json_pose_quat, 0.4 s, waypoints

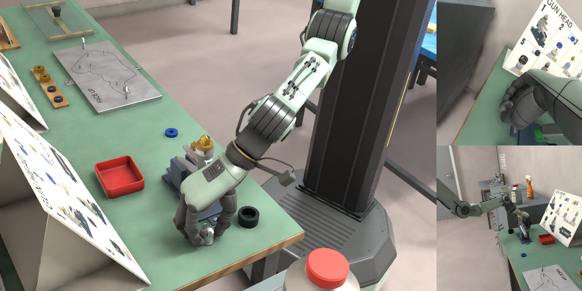R 761 78 22, 0 0 -100, 87 -48 0, 25, tips 19 32 149, 31 75 150, 8 77 150, -13 52 68. Base. Camera 1302 503 747, -64 -48 -60, -63 77 5
{"arm": {"position": [0.761, 0.078, 0.022], "rotation": [0.000, 0.862, 0.508, -0.002], "gripper": 0.025, "thumb": [0.019, 0.032, 0.149], "index": [0.031, 0.075, 0.150], "middle": [0.008, 0.077, 0.150], "ring": [-0.013, 0.052, 0.068]}, "base": [0.000, 0.000, 0.000]}

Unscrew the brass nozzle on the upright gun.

{"arm": {"position": [0.761, 0.078, 0.037], "rotation": [0.002, 0.863, 0.506, 0.000], "gripper": 0.040, "thumb": [0.019, 0.026, 0.149], "index": [0.031, 0.085, 0.150], "middle": [0.008, 0.085, 0.150], "ring": [-0.013, 0.050, 0.077]}}
